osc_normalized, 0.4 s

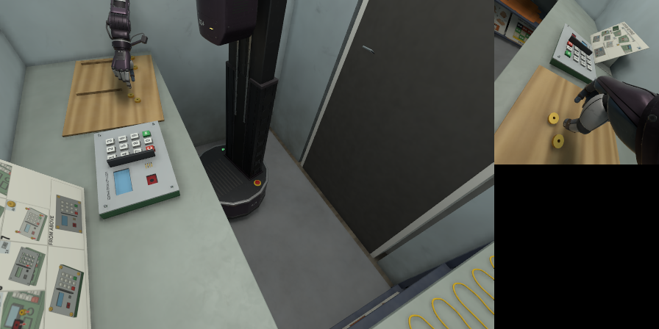R 389 -159 953, 0 0 -100, 61 80 0, 22, tips 12 15 104, 12 64 105, 5 36 62, -8 34 56, -18 33 50. Base. Camera 619 767 1501, -45 -45 -77, -76 64 7

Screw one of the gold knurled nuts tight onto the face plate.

[-0.003, 0.001, -0.287, 0.000, 0.000, 0.000, 0.44, 0.000, 0.000, 0.000, 0.000, 0.000, 0.000, 0.000, 0.000, 0.000, 0.000, 0.000, 0.000, 0.000, 0.000, 0.000, 0.000, 0.000, 0.000]
